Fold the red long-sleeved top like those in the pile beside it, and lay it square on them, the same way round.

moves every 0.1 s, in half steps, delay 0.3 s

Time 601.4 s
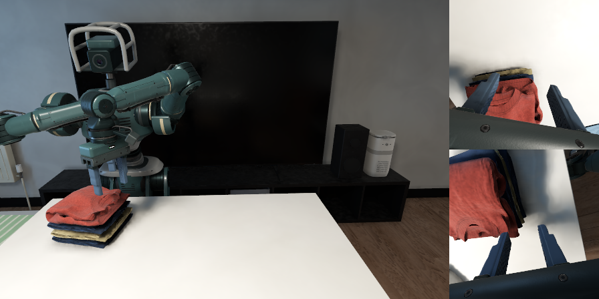C519 R408591463512598482514517598040e330553453 L428582414500600499447499415069e471519476

L574498544501528498500
L578500545503526499500
L580498546500526500500
L581500548500526500505
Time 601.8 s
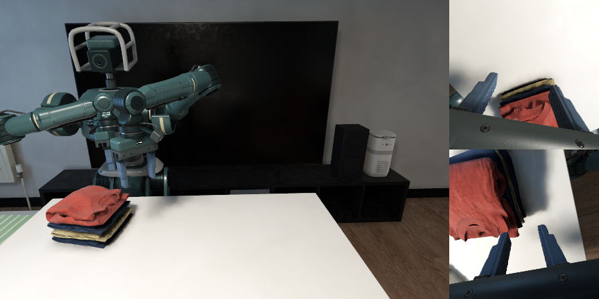C519 R408591463512598482514517598040e330553453 L444582424500600499430500429074e487522485

L583500552501526498500
L581500551503526499500
L568500541502520501500
L549500531500514500500
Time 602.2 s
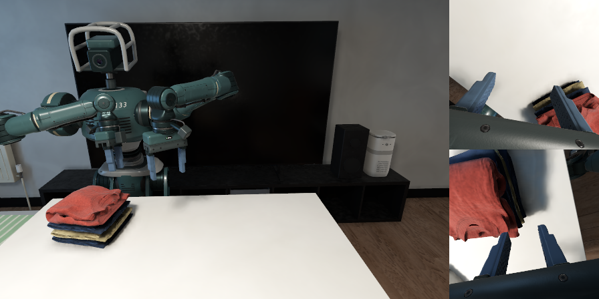C519 R408591463512598482514517598040e330553453 L463582434500600499417500444079e501528499

L526500515501508498500
hold
L500500500
hold
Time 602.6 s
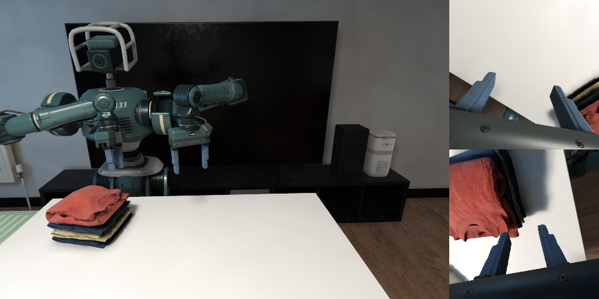C519 R408591463511598482514517598040e330553453 L474582441500600499411499455079e508534508

R499496502500500500507
R494480506504500500500e495478501
R485462510506500501515e486454504
R473446515510500503500e478446506
